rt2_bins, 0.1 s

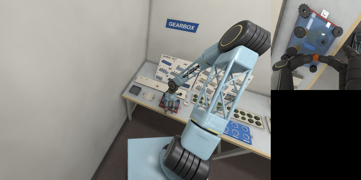R 555 -139 32, -4 1 -100, -100 7 4, 15, tips 0 -21 156, 30 95 176, 0 17 158, -30 94 177. Base. Camera 15 199 930, 63 -3 -78, -5 -100 0

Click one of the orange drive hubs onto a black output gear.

0 128 128 132 128 128 128 255 128 128 128 128 128 128 128 128 128 128 128 128 128 128 128
